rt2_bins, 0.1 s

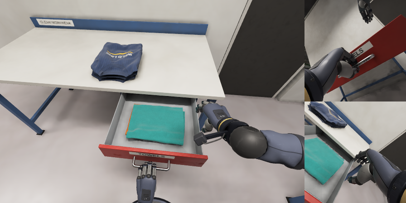R 453 -154 902, 33 6 -94, 92 18 34, 60, tips 15 10 124, 21 84 125, 4 84 125, -12 85 122, -28 87 110. L 322 24 700, 90 -1 -43, -43 0 -90, 1, tips 15 -37 123, 20 -52 123, 4 -55 123, -12 -55 122, -27 -57 109. Base. Head 6 49. Camera 128 8 1360, 66 7 -75, 10 -100 0

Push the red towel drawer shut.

0 128 128 128 128 128 128 95 128 128 128 128 128 128 128 128 128 128 128 128 128 128 128 133 128 128 128 128 128 255 128 128 128 128 128 128 128 128 128 128 128 128 128 128 128 128 128 128 128 128
